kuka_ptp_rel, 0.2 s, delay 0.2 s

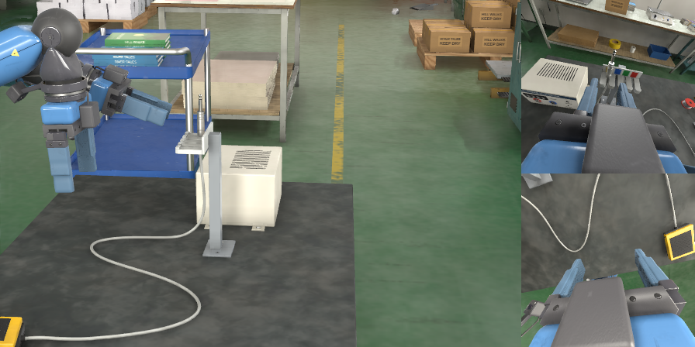R joints -5 2 113 0 -110 5, 446 -182 182, 7 0 -100, 0 -100 0, 94. L joints -43 -3 102 -57 -55 63, 537 1 239, 93 7 -35, 8 -100 1, 37. Torso joints 805. Camera 932 -1429 614, -14 94 -31, 99 15 0

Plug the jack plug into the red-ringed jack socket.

L: PTP_REL {A1 0.77, A2 1.27, A3 -7.51, A4 -16.90, A5 3.20, A6 15.91}
